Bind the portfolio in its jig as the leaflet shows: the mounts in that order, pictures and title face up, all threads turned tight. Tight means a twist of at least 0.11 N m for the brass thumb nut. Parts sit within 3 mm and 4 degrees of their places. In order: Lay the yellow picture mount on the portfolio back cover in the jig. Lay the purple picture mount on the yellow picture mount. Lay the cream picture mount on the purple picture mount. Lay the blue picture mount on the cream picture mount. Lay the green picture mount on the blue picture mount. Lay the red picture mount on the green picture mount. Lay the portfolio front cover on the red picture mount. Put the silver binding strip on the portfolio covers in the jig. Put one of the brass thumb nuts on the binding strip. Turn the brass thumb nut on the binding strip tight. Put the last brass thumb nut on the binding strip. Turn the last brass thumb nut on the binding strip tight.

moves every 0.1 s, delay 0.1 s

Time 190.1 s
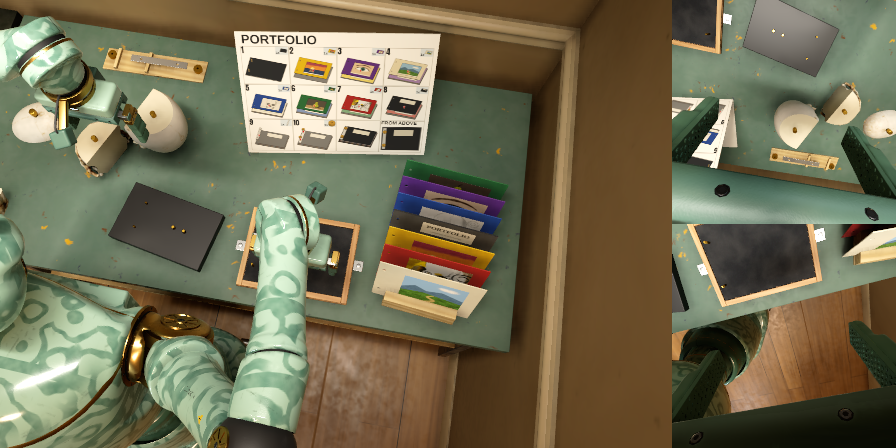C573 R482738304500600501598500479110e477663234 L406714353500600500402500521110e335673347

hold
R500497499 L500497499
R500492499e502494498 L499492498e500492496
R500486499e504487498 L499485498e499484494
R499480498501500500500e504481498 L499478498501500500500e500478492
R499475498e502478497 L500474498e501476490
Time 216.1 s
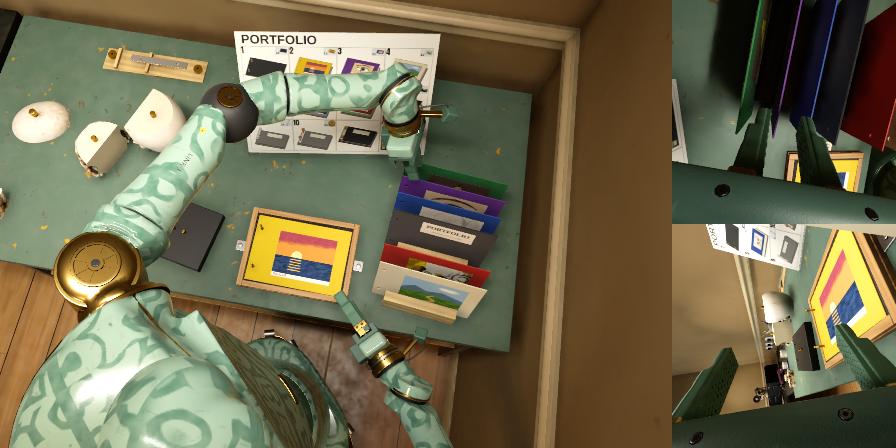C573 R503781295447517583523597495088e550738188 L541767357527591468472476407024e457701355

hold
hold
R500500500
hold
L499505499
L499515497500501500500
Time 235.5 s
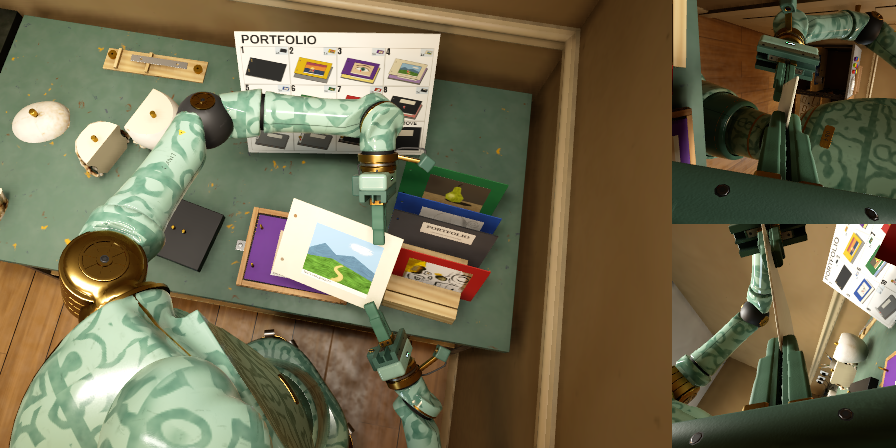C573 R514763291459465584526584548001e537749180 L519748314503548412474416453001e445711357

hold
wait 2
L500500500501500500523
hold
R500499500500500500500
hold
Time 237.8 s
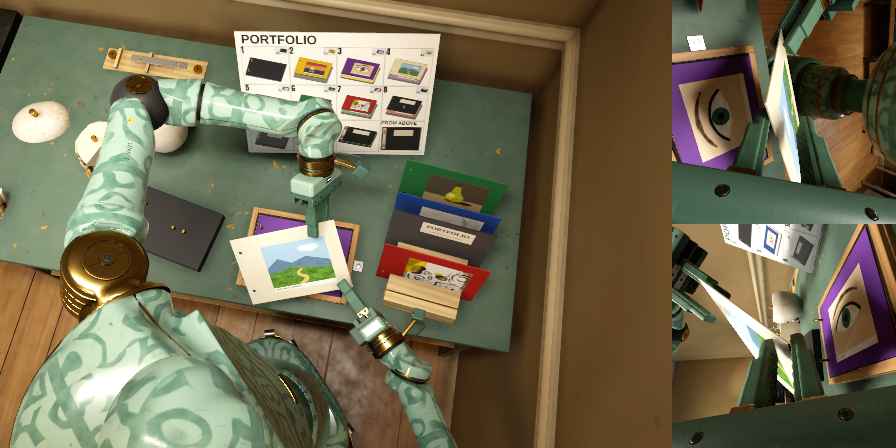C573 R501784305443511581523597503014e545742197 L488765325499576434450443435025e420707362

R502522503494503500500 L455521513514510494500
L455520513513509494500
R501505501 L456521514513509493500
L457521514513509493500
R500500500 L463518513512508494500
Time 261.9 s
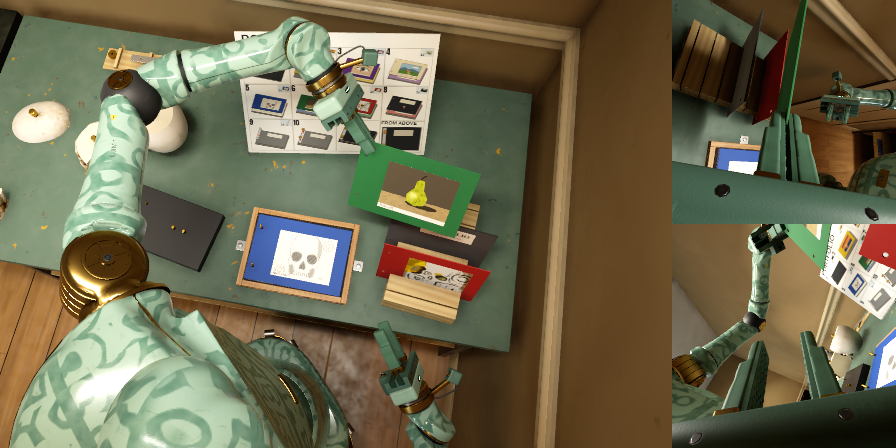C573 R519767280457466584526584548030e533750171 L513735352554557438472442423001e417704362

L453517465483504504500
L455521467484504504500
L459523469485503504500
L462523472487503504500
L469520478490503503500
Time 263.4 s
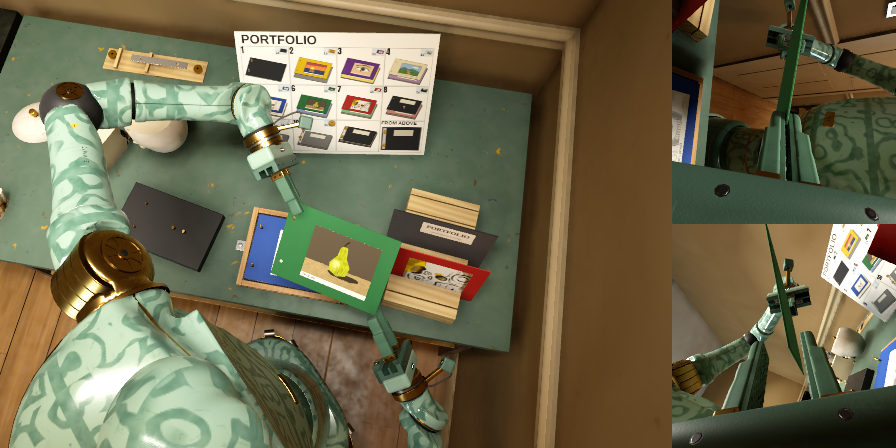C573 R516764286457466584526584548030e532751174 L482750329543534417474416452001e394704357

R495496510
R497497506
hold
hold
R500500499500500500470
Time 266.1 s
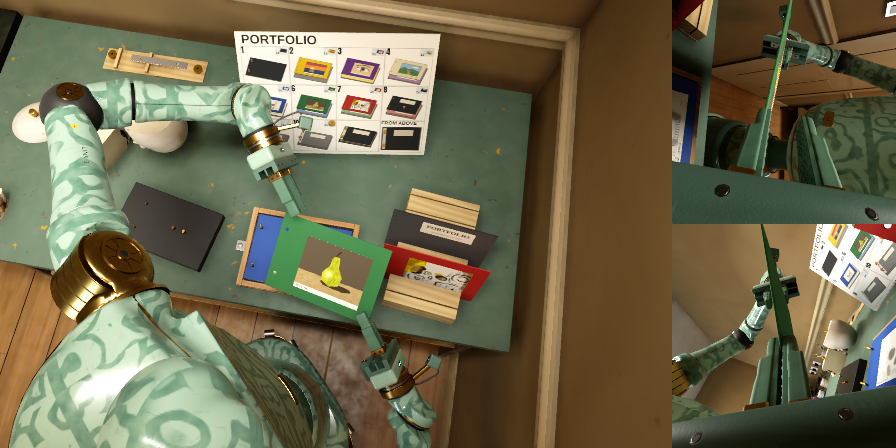C573 R510770287456473586525588540001e531752175 L482750329543534416473416452024e394704357

R491516523483496500500 L487514502512509499500
R490515523483496500500 L484518501515511499500
R491516522483496500500 L482519502516512499500
R491517521483496500500 L482519503516512499500
R492519519484496500500 L483518503515511499500
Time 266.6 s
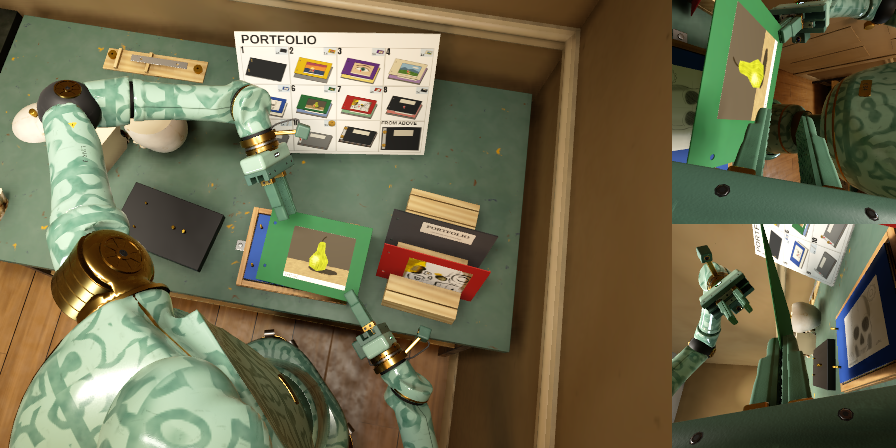C573 R505779299449500586523596514001e538748186 L475758330531552420464429440024e393702357

R493522516487497500500 L483518503515511499500
R496523510492498500500 L483518503516512499500
R497521504496499500500 L483518504516512499500
R499513500 L483518504516512499500
L483518504516512499500
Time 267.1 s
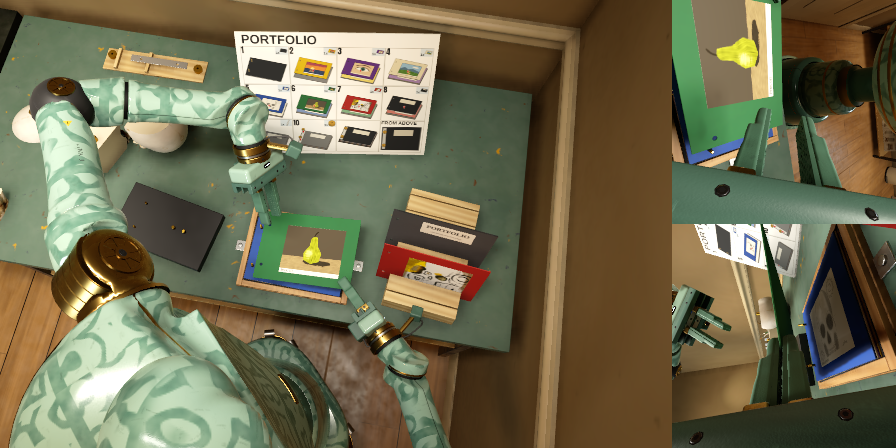C573 R502790307445516582523597496001e541745199 L467768332517572433449448432024e392700357

L484518504516511499500
L484518504516511499500
L484517504515511499500
L485516504515511500500
L488512504512509500500
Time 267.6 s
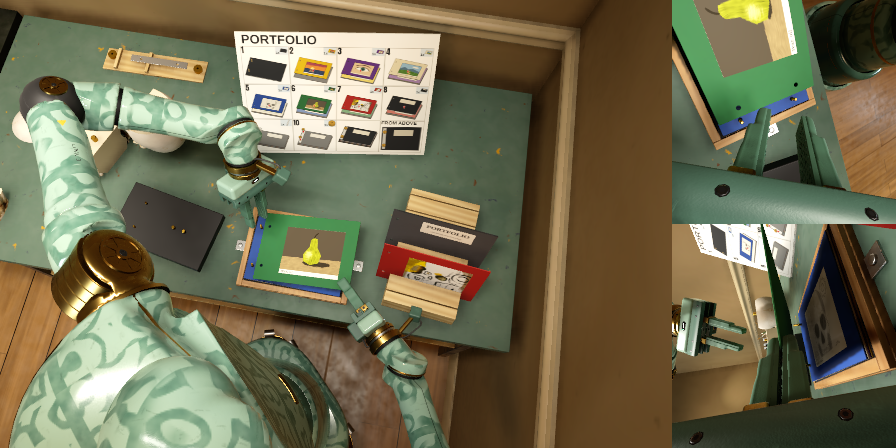C573 R502791306445516582523597496001e540746199 L458778334507588454433469432024e389698356

L491509503509507499500
L495505502505503499500
L498502500502501500500
hold
hold
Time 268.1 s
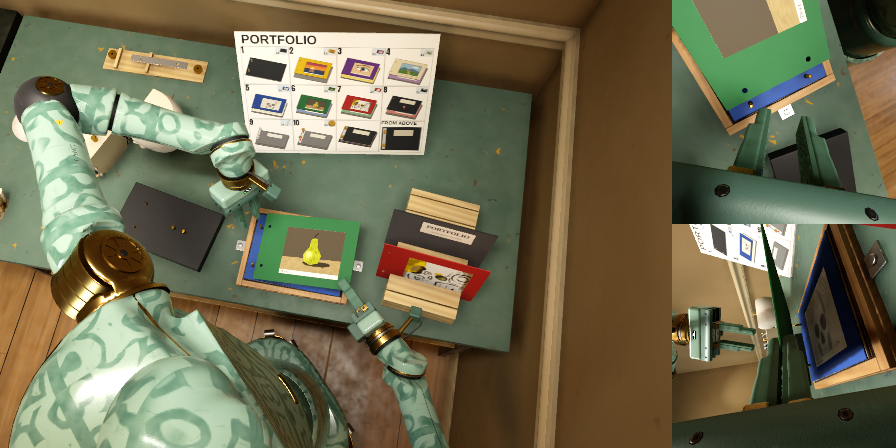C573 R502791306445516582523597496001e540746199 L454782336503594466427479435024e388697356

R493501502
R487502504
R486501504
R489501503
R494503501
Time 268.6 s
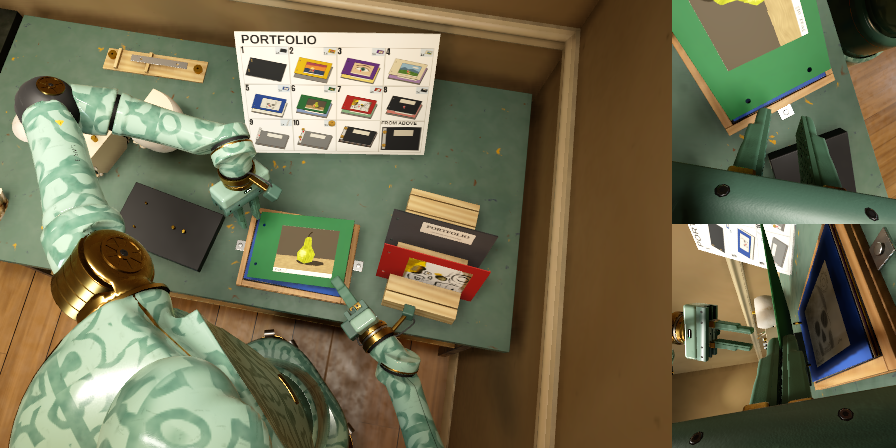C573 R498792308445516582523597496001e538747200 L454782336503594466427479435024e388698356

R498505500
R499505499
R499505500
R500505500
R500504500
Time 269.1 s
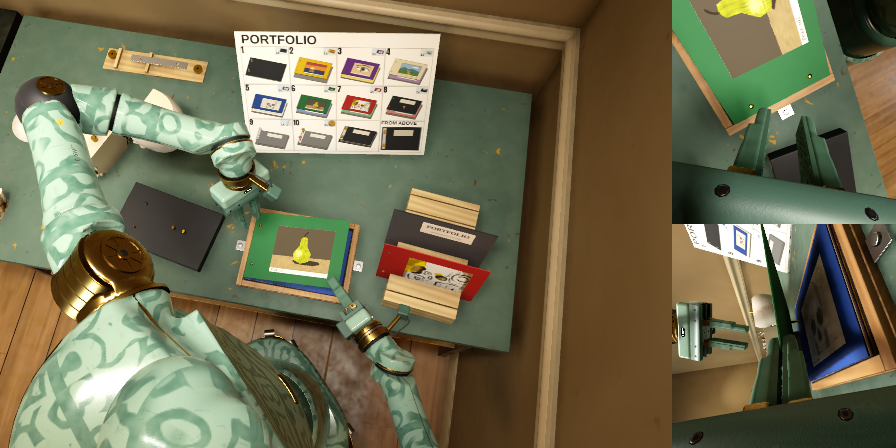C573 R496794308445516582523597496001e536748201 L454782336503594466427479435024e388698356

hold
hold
hold
R500500500500500500518 L510492498500498500500
R500500500500500500540 L522483496500495499500
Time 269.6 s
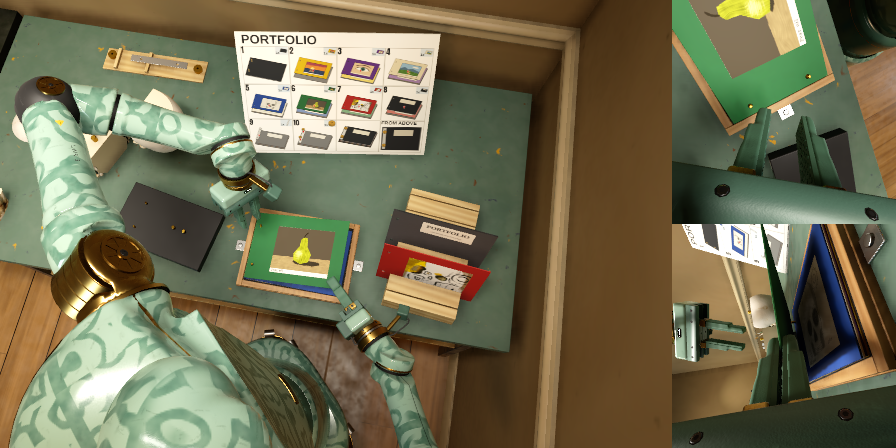C573 R496796308445516582523597496001e535749202 L454782336503594466427479435024e388698356

R500499499500500500540 L534477493500493499500
R500499499500500500532 L541475491499491499500
L548476491498489499500
R500500500500500500512 L552480490498488499500e536517508
L554486489499488499500
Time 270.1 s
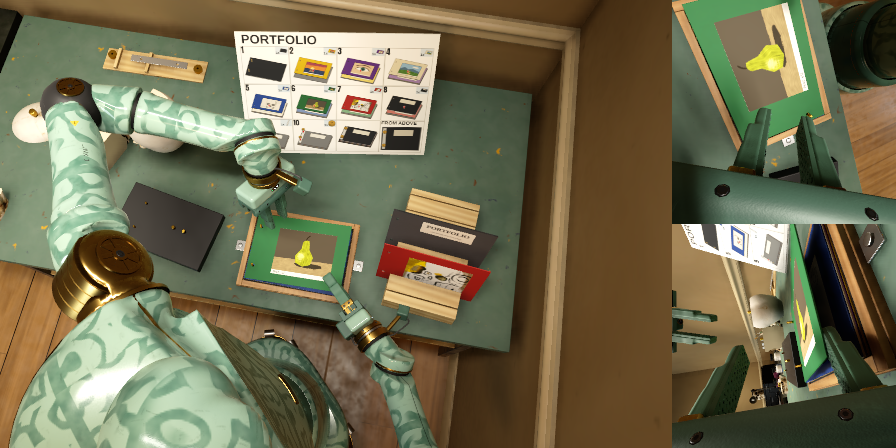C573 R496796308445517582523597496066e535749201 L472771332509593465436479426024e397703358

R501500499 L555491489499488498500
R504499494 L555496489499488498500
R508499487 L556499489499488498500
R512499481 L556500489499488498500
R514499478 L556500490499488498500
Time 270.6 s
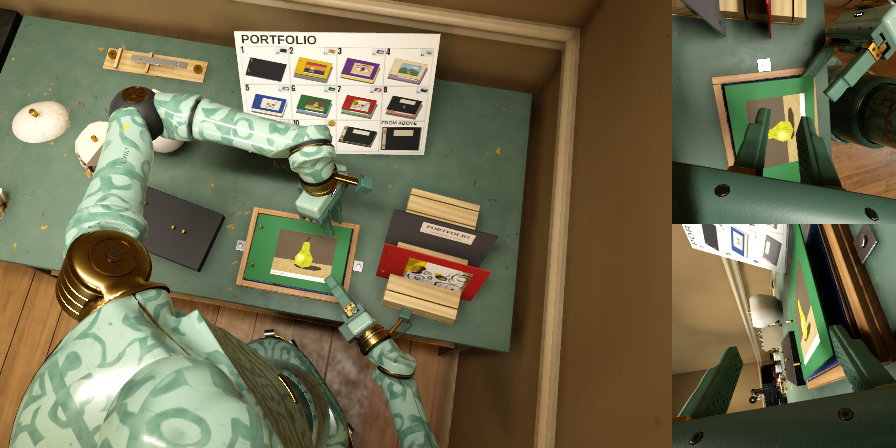C573 R498796306445517582523597495078e537749199 L501767327518592466453478415024e420713360

R512493482 L553500490499488498500
R508485488 L548500491499489498500
R504475493 L539500493500491498500
R502470495 L529500495500493498500
R501471497 L515501497500496499500
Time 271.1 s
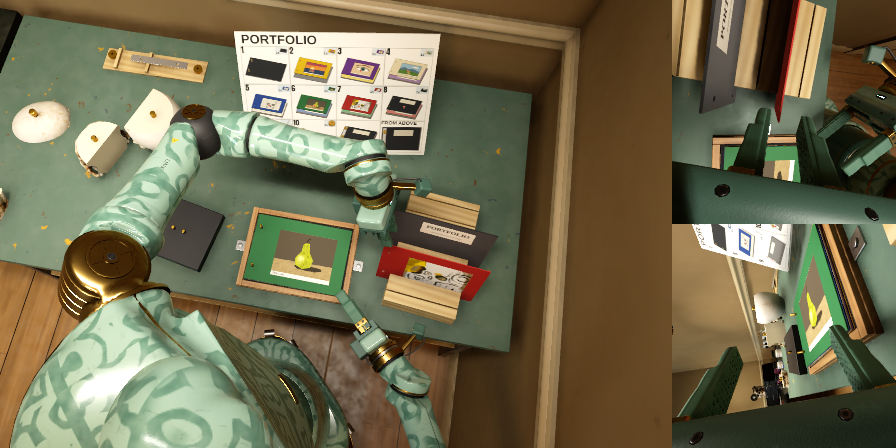C573 R503790298446517582523597495078e543745190 L527767322526591468470476408024e441719355

R501478498 L505500500
R500488499 L500500501
hold
hold
hold
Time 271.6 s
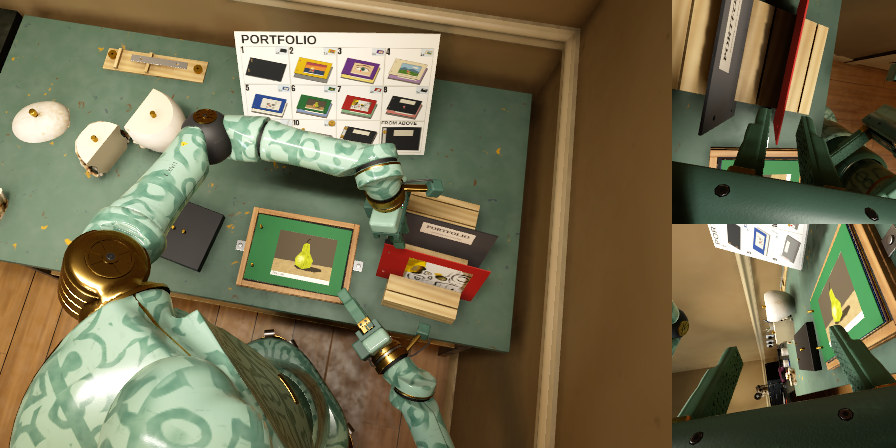C573 R504781297445517582523597495078e548740188 L531767321528591469473476407024e445720353

L498511497
L497522495
L496525494
L497521495
L498518495
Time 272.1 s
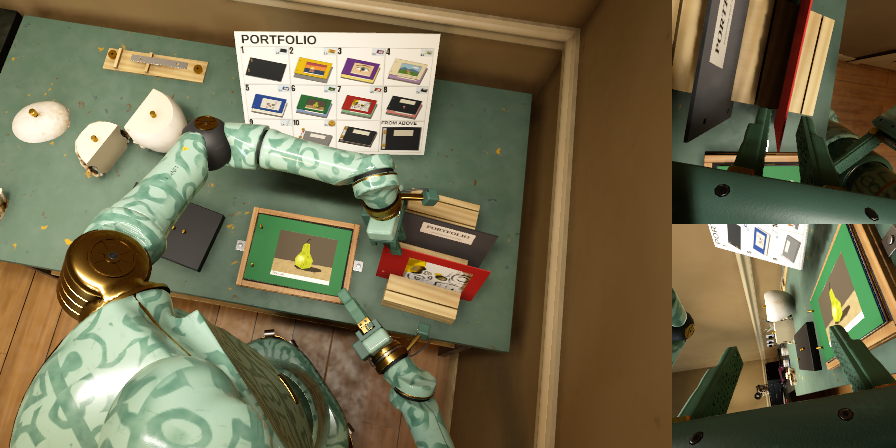C573 R504781297445517582523597495078e548740188 L530775319528591469473476407024e444723352

L499513496
L499507498
hold
hold
L500499500500500500476
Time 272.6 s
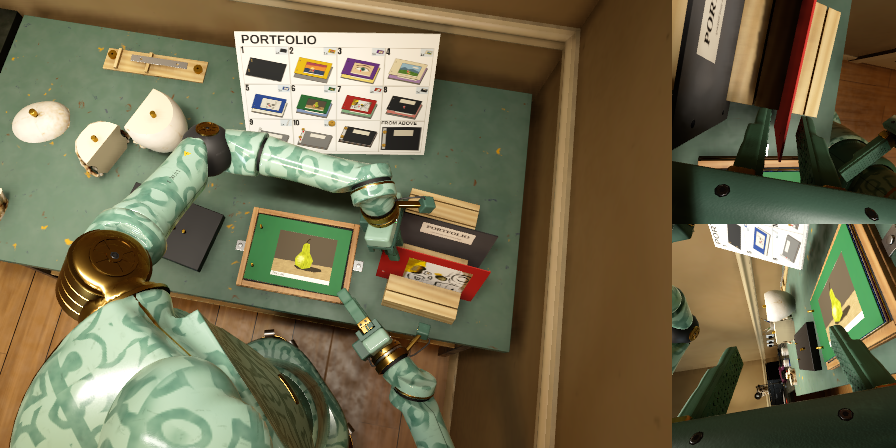C573 R504781297445517582523597496078e548740188 L530780318528591469473476407024e443726350

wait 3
L500500500
hold
hold
R500499499501500500494 L500498500
R504496496504501500500 L501489502
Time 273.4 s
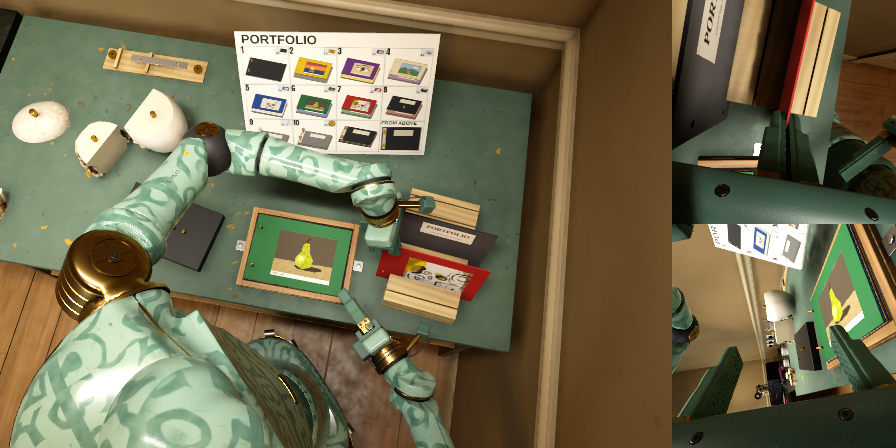C573 R504781297445517582523597496078e548740188 L530780318528591469473476407001e443726350

R507493492508502500491e489510484 L502477505
R511490489512503500500e484513479 L502470507
R513488486515503500490e482513478 L501468507
R515487484516504500500e483512478 L502464508
R515486484517504500490e483511481 L503459510
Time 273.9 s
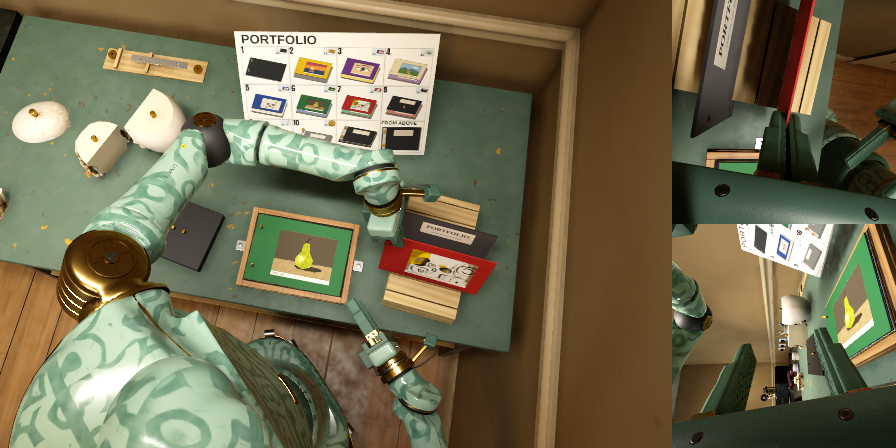C573 R508777292448503585523597510053e542744180 L531769321528591469473476407001e444720353

R516486483518504500500 L504453511
R516486483518504500491 L503450511
R515487483516504500500 L501448511499500500500
R513488485515504500496 L497449512497500501500
R511490488512503501500 L482464508491501502500
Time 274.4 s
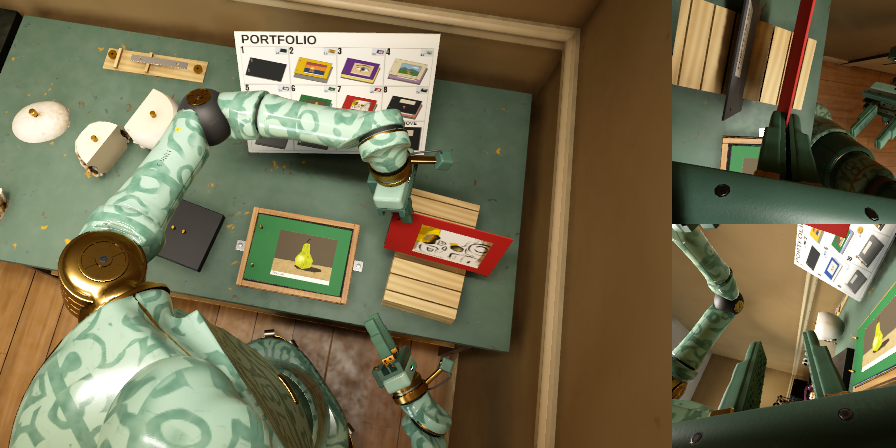C573 R516770284454478586525590537034e535749172 L532745326528591469473476407001e446708358

R508492491509502501500 L467482503485503504500
R503495495505501500500 L458495500482504505500
L457499499481504505500e467511504
R500500500 L456504498481504506500
L457508498481504506500
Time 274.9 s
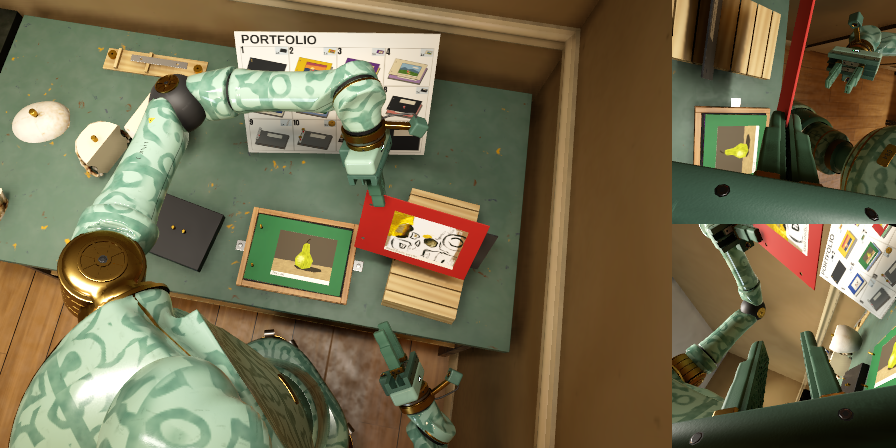C573 R519767280457466584526584548030e533750171 L516734328521582446471453417001e434706361

L457514499481503505500
L457520500481503505500
L458525500482504506500
L462526500483504505500
L469524499486503504500
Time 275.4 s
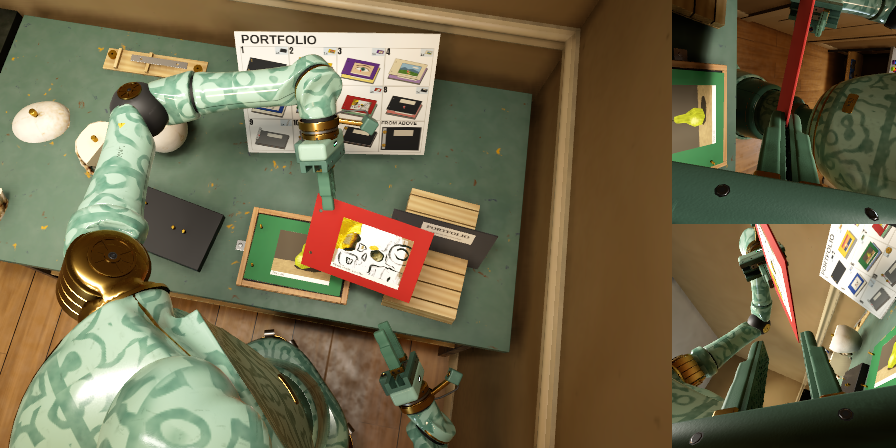C573 R519767280457466584526584548030e533750171 L494742328509561421472426439001e417711361

L477518499491502503500
L487510500495501502500
hold
hold
hold
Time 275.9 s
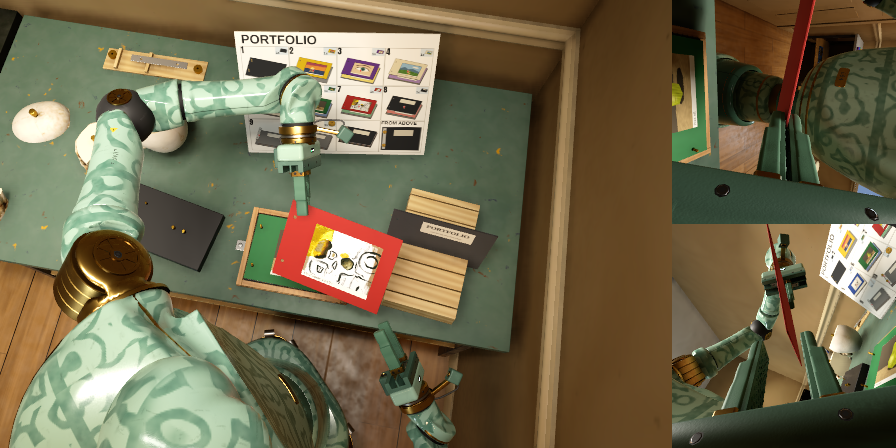C573 R519767280457466584526584548030e533750171 L484750329505548412474416452001e412713359

R496496509
R492492518
R490490521500499500500
R490492518
R492493514
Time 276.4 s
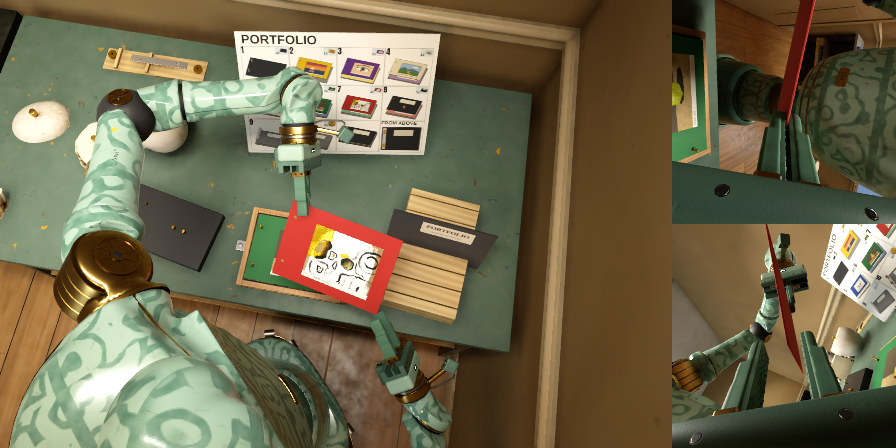C573 R517765285456466583526584548030e533751175 L484750329504548413474416452001e412713359

R494495511
R496497506
hold
hold
R500500499500500499470
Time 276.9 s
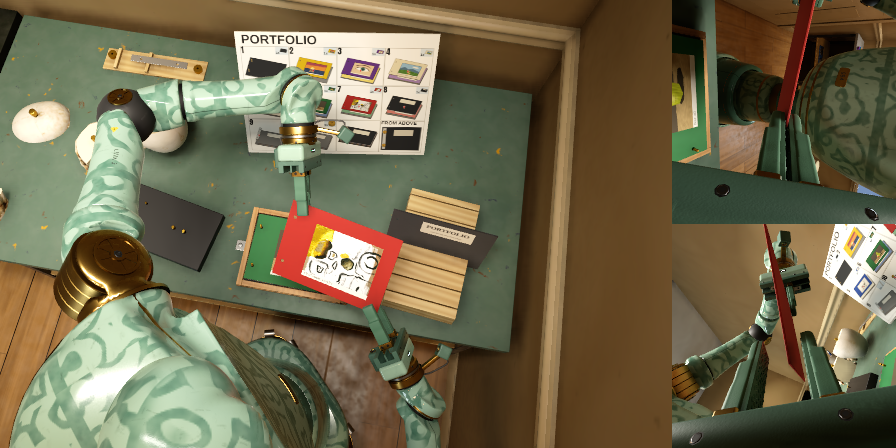C573 R514762290456466583526584548030e532752178 L484750329504548413474416452001e412713359

hold
R500499500500500500500
R500499500
hold
hold
hold
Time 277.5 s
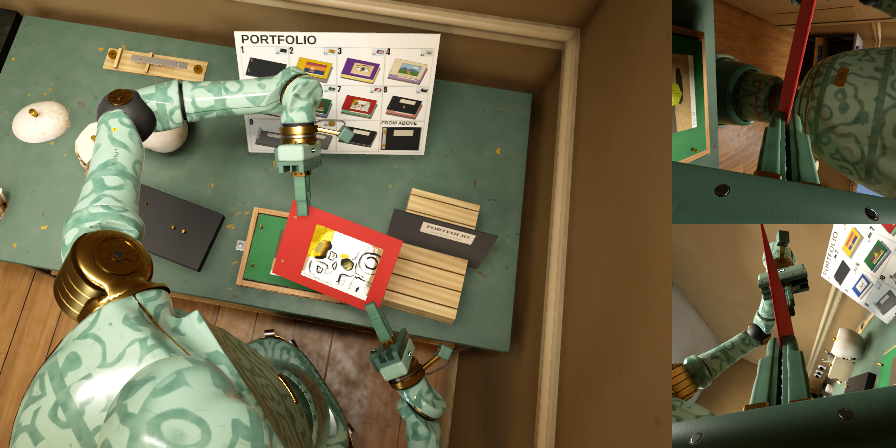C573 R514763290456467583526584547001e533752178 L484750328504548412474416453001e412713359

hold
L500500500501500500523
hold
hold
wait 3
R497503495
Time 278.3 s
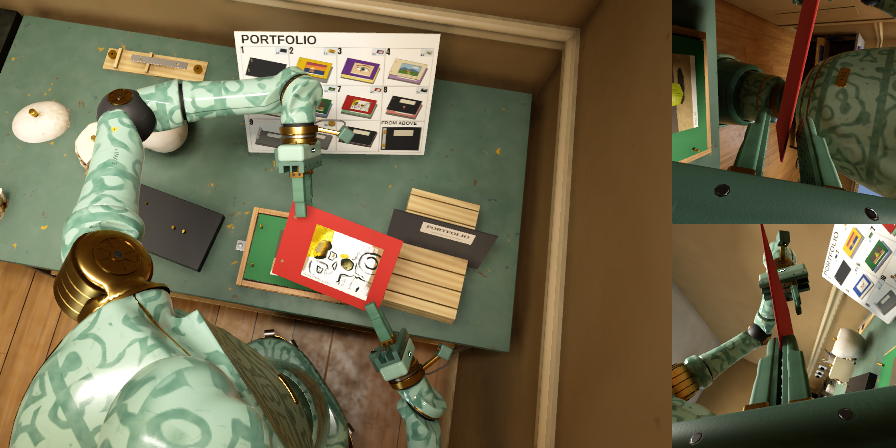C573 R514763290456466583526584548001e533752178 L484750329504549413474416452024e412713359

R494509487
R491515488496499500500 L499499499
R489519498490498500500
R488520510486497500500 L497503500502501499500
R489519519484496500500 L492509502505503498500
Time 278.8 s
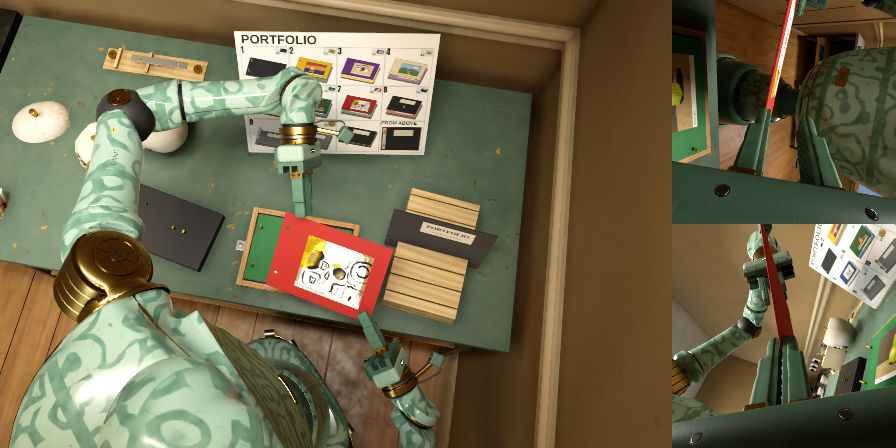C573 R510769288454474585525588540001e532752175 L484750328504549413474416452024e412713359

R489517523483496500500 L486514503509506496500
R490516522483497500500 L482518504512508494500
R490516522483497500500 L479521504513508493500
R490517522483496500500 L478522504514509493500
R490518521484496500500 L479521504514509493500
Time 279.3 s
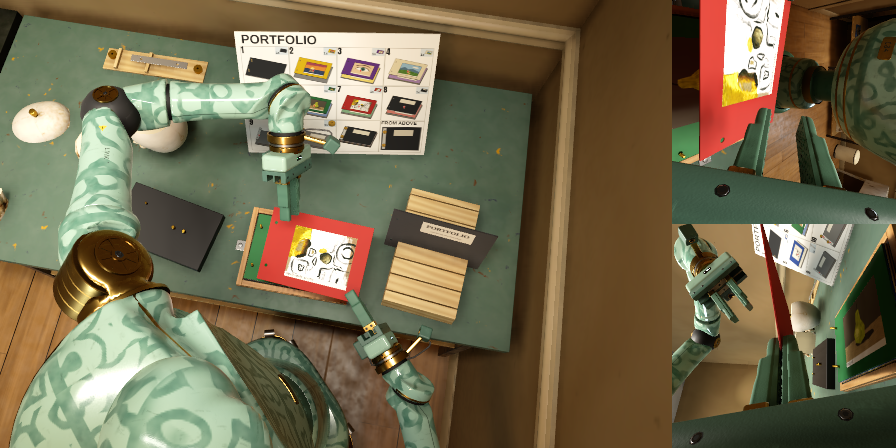C573 R505779299449500586523596514001e538748185 L476759330500564423460429441024e407710359

R492521518485497500500 L480521505514509493500
R494523512489498500500 L479521505514508493500
R497522506494499500500 L479521505514508493500
R499517501 L479520505514509493500
R499509499 L480521505514509493500
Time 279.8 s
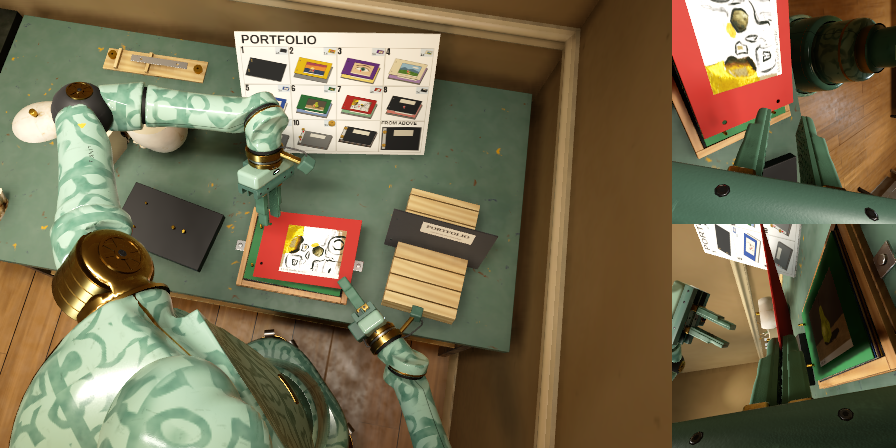C573 R502790306445516582523597496001e541745198 L465771333499581442442452434024e397706358

L480520505514509493500
L481519505514508494500
L484516504512507494500
L487513503509506495500
L491508502506504497500
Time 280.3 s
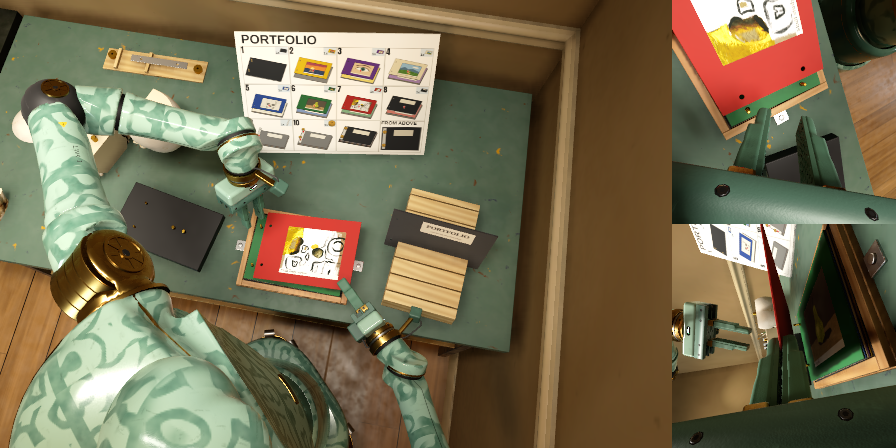C573 R502791306445517582523597495001e540746199 L456781335503593463428476435024e389700356

hold
hold
hold
R494501502
R487502504
R485502504500499500500
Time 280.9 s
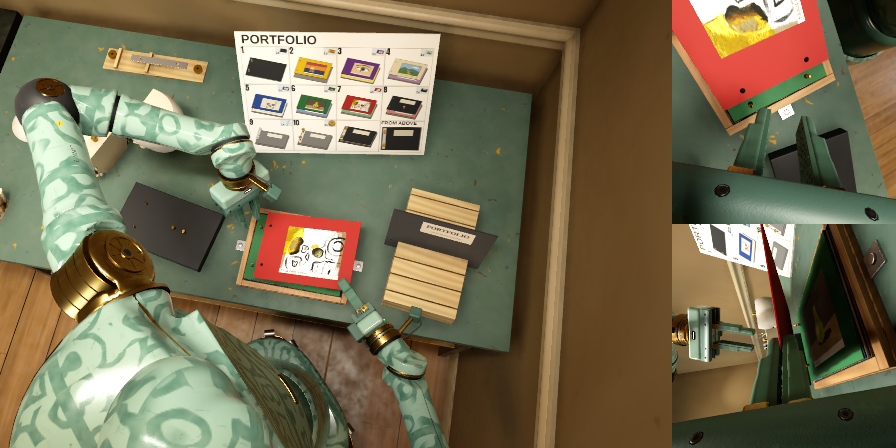C573 R501792307445517582523597495001e540746199 L454782336503594466426479436024e387698356

R489501503
R494502501
R498504500
R500504499
R500504500
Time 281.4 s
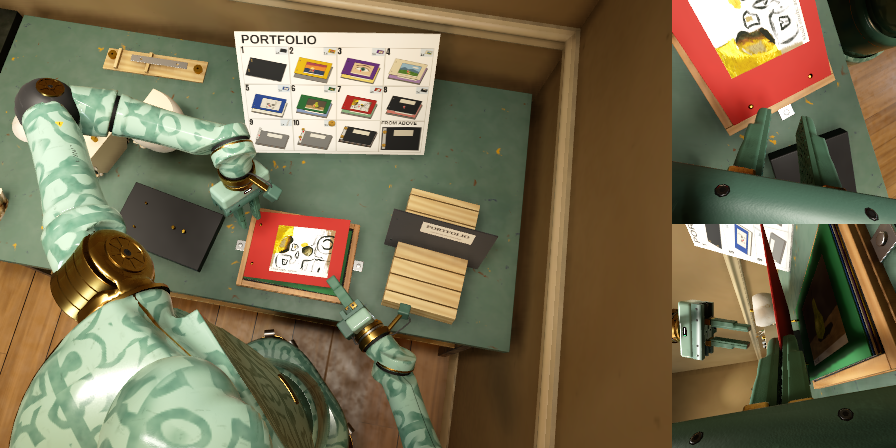C573 R496793308445517582523597495001e537748201 L454782336503594466426479435024e387698356

R500505500
R500505500
hold
hold
hold
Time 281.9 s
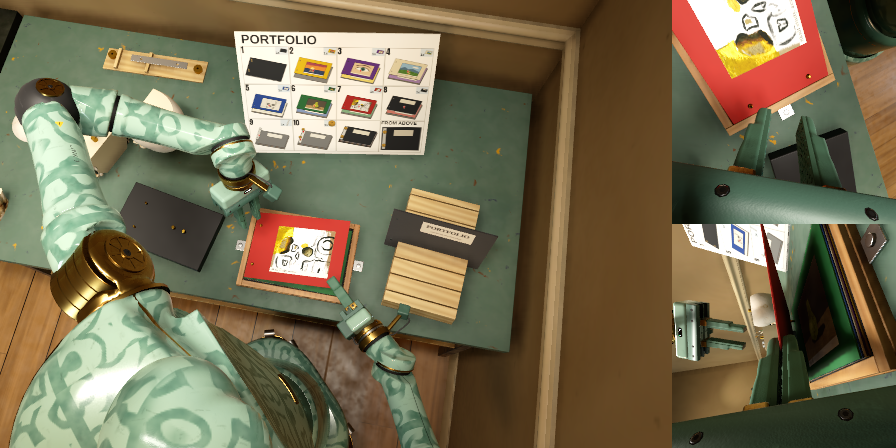C573 R496795308445517582523597496001e536749202 L454782336503594466426479435024e387698356

R500500499500500500518 L511492500500497500500
R500500499500500500540 L524483501499495500500
R500500499500500500526 L536477501499493499500
R500499500500500500524 L545475501499491499500
L551477502499489499500
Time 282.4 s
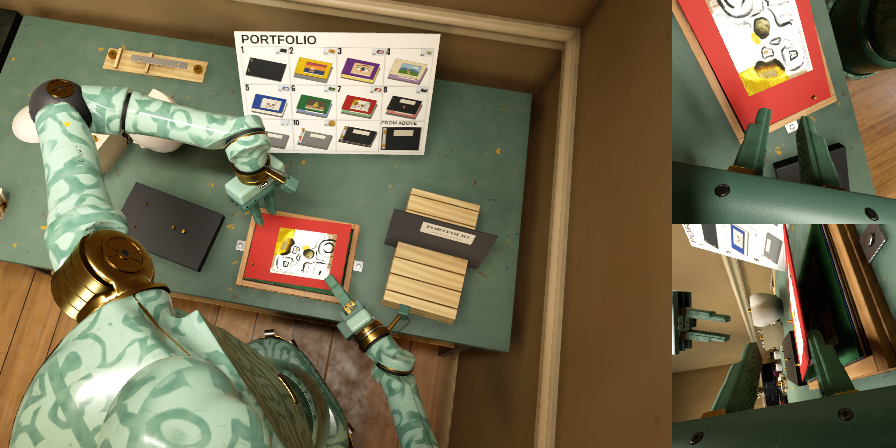C573 R496795308445517582523597496057e536749202 L466775336507594465432479430024e391701357

R500499500500500500512 L555481503499489499500
L556487502499488499500
R501500499 L557492502499488498500
R504500494 L558496502499488498500
R508500487 L558499503499488498500
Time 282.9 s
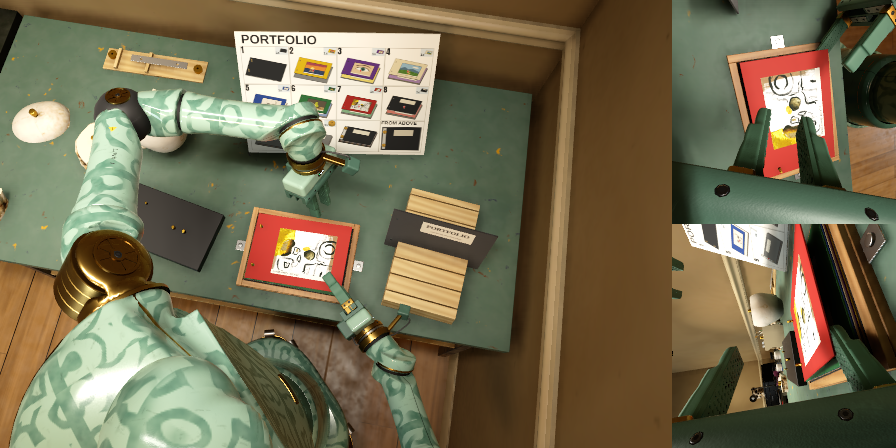C573 R496795308445517582523597496077e536748202 L495767337515592465447478418024e411712359

R512499481 L559501502499487498500
R514498478 L559501502500487498500
R511492482 L556501503500488498500
R508485488 L551501503500489498500
R505476493 L541501503500491498500
